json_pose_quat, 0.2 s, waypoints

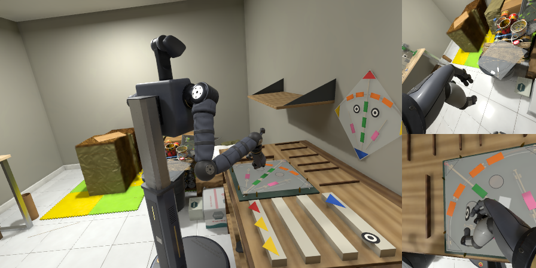R 333 -313 923, 30 74 -61, 31 -68 -66, 18, tips 17 23 107, 17 70 107, 6 44 74, -10 40 66, -21 39 60. L 400 439 1064, 0 0 -100, 0 -100 0, 33, tips 15 -23 125, 24 -71 126, 6 -71 125, -10 -40 66, -21 -39 59. Base. Camera -640 -823 1427, 71 65 -27, 65 -76 -11
{"right": {"position": [0.333, -0.313, 0.923], "rotation": [0.392, -0.893, -0.086, -0.204], "gripper": 0.018, "thumb": [0.017, 0.023, 0.107], "index": [0.017, 0.070, 0.107], "middle": [0.006, 0.044, 0.074], "ring": [-0.010, 0.040, 0.066], "little": [-0.021, 0.039, 0.060]}, "left": {"position": [0.400, 0.439, 1.064], "rotation": [0.001, -1.000, -0.001, -0.001], "gripper": 0.033, "thumb": [0.015, -0.023, 0.125], "index": [0.024, -0.071, 0.126], "middle": [0.006, -0.071, 0.125], "ring": [-0.010, -0.040, 0.066], "little": [-0.021, -0.039, 0.059]}, "base": [0.000, 0.000, 0.000]}

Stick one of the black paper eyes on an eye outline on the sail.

{"right": {"position": [0.325, -0.318, 0.918]}, "left": {"index": [0.024, -0.070, 0.126], "middle": [0.006, -0.070, 0.125]}}
